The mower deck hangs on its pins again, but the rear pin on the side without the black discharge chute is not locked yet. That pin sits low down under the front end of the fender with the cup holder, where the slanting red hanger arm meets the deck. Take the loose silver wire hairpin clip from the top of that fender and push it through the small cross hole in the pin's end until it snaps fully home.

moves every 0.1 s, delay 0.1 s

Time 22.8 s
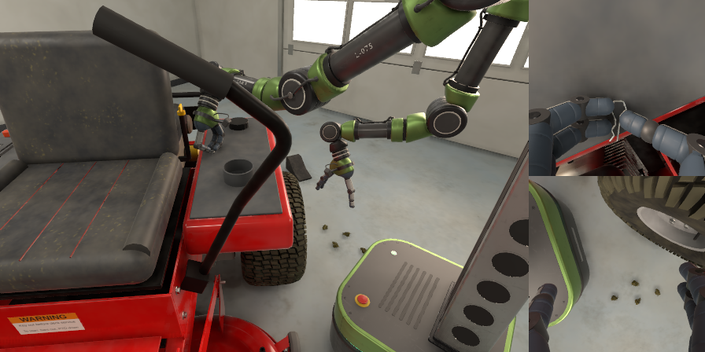C533 R565668480490599494433498574126t500425646i512574647m488574647e636587467 L455617472500600500451500413006t500511629i512489631m488489631e526553427

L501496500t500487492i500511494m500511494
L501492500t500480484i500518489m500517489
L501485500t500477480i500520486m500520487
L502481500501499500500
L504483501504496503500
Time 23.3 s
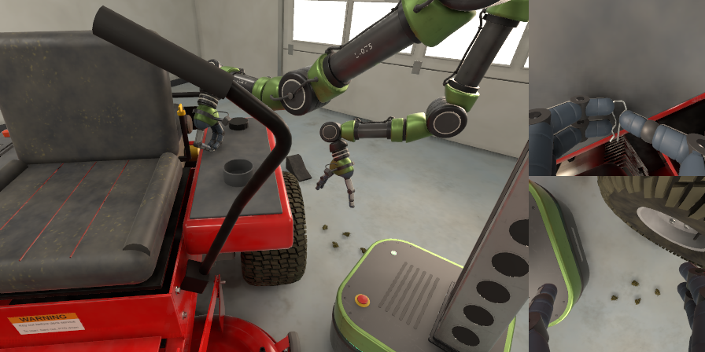C533 R565668480490599494433498574126t500425646i512574647m488574647e636587467 L455616472500600500451500413005t500511629i512489631m488489631e526553427

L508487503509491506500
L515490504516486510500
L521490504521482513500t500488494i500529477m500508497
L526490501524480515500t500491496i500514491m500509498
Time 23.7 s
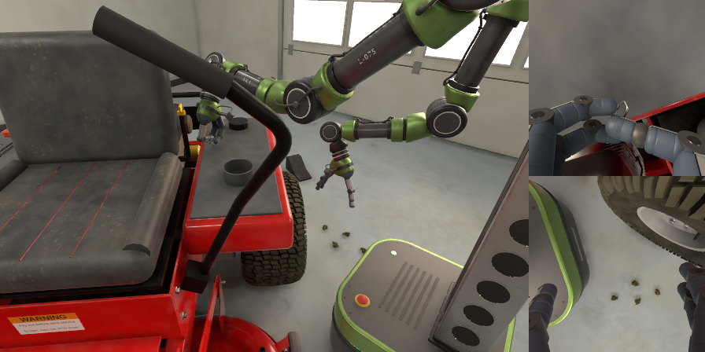C533 R565668480490599494433498574126t500425646i512574647m488574647e636587467 L457610473493599509458505409000t500498619i512497627m488500622e530559424

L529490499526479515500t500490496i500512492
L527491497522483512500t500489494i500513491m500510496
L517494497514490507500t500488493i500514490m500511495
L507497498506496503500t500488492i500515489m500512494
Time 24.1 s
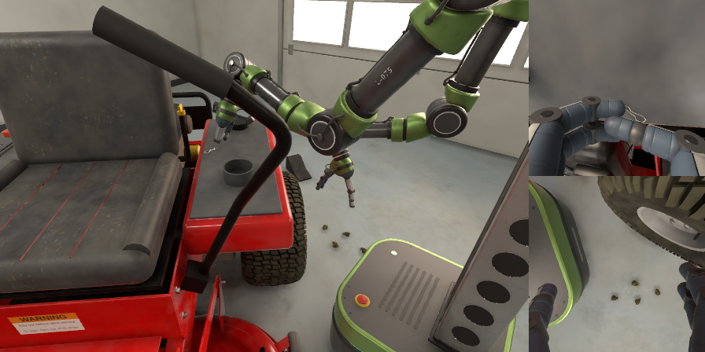C533 R565668480490599494433498574126t500425646i512574647m488574647e636587467 L464607474474592530476524406000t500498621i512499628m488500625e544574413

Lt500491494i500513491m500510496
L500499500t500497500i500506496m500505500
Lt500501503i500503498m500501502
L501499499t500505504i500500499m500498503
